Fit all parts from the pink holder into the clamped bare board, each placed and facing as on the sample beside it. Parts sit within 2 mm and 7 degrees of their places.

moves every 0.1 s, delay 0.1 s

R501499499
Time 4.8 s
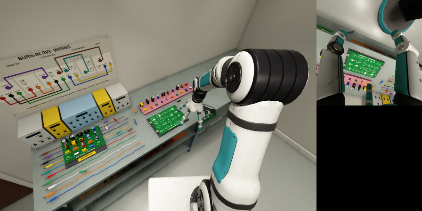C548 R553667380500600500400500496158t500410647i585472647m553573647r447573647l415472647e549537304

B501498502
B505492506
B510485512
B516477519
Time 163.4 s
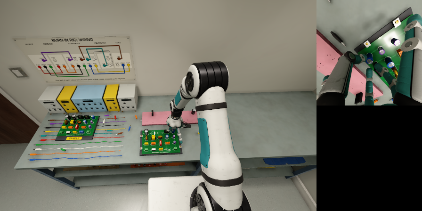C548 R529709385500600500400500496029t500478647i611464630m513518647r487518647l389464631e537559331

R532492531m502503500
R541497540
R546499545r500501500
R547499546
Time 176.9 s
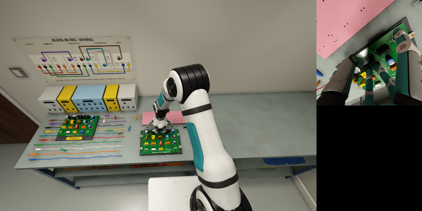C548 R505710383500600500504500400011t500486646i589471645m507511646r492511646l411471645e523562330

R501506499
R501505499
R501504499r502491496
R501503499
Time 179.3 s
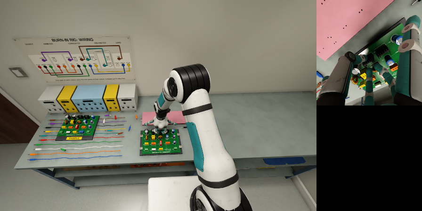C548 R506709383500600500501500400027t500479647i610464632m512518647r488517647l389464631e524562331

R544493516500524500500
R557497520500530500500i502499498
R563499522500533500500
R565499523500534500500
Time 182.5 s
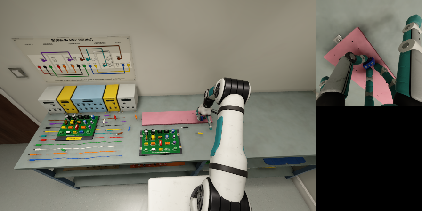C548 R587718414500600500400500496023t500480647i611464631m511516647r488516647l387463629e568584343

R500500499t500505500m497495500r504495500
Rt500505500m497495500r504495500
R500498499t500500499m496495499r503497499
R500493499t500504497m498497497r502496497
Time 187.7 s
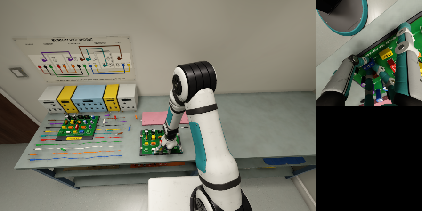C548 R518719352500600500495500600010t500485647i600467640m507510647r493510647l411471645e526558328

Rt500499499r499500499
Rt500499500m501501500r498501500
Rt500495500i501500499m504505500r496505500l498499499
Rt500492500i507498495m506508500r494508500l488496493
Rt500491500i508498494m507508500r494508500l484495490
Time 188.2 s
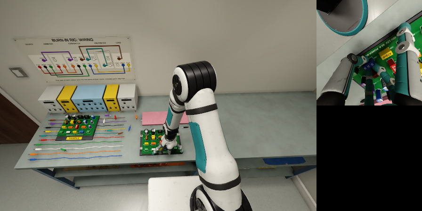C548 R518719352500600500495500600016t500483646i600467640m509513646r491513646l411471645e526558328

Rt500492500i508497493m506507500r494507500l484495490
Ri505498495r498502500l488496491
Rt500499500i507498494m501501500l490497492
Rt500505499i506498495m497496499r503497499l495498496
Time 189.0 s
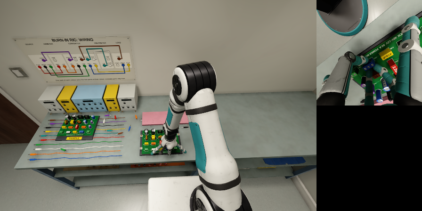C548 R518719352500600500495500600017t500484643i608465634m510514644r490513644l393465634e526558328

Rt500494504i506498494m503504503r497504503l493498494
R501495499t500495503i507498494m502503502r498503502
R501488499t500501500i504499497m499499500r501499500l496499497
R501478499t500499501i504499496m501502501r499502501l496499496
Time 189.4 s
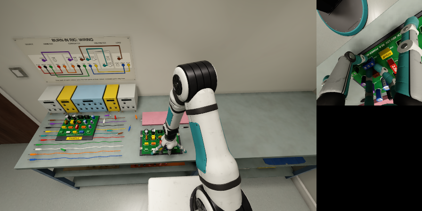C548 R518718352500600500495500600024t500479646i609465633m512516646r488516646l389464631e526557328

R501467499i503499497l498499498
R501457499t500493501m504506501r496506501
R501451499t500491501m506507501r494508501l497499497
R501451499t500489500m507509500r493509500
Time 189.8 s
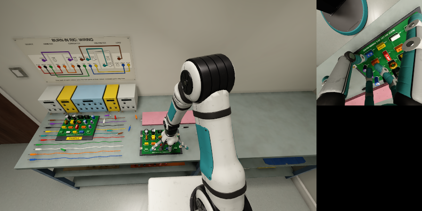C548 R518703352500600500495500600029t500477646i612464629m513518646r487518646l389464631e529547318

R501452499t500489500m507510500r493510500
R501458500500501500500t500489500m507510500r493510500
R500467502500504500500t500489500m507510500r493510500
R500478508500509500500t500488500m507510500r493510500
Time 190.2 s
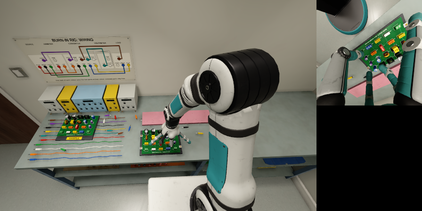C548 R518683352500600501496499600056t500463646i613463629m521529646r479529646l389464631e535536301

R499489516500517500500t500489500m507509500r493510500
R498497520499522500500
R498500521499523500500r497504500
R499499517500519500500
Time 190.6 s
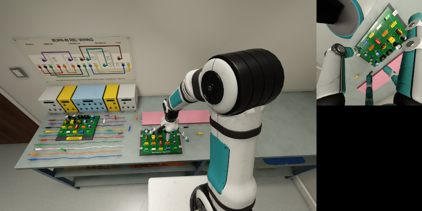C548 R517679359500600500523500597080t500451647i613463629m528539646r472539646l389464631e536535299

R500499509501512500500
R501499504501506500500
hold
hold
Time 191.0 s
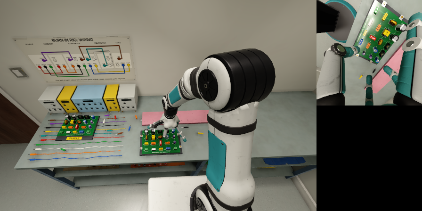C548 R517679364500600500538500592082t500451647i613463629m529539646r471540646l388464630e535537303

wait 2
R501500499
R501502499
R501503499
R501503499
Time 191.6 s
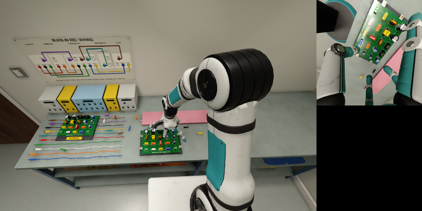C548 R517680364500600500538500592082t500451647i613463629m529539646r471540646l388464630e535537303

R501502499
R501501499
hold
hold
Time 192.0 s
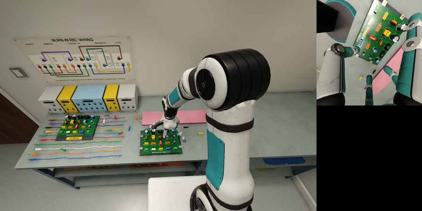C548 R517681364500600500538500592082t500451647i613463629m529539646r471540646l388464630e535537304

hold
hold
hold
hold
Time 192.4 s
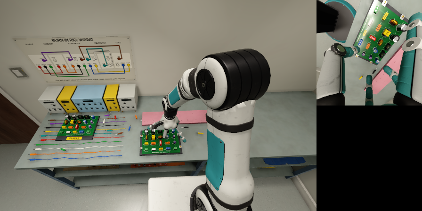C548 R517681364500600500538500592082t500451647i613463629m529539646r471540646l388464630e535537304

hold
hold
hold
hold
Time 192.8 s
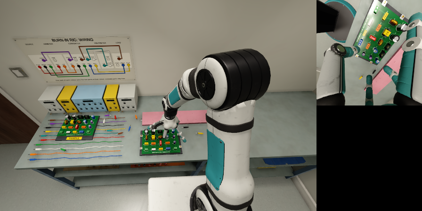C548 R517681364500600500538500592082t500451647i613463629m529539646r471540646l388464630e535537304

done
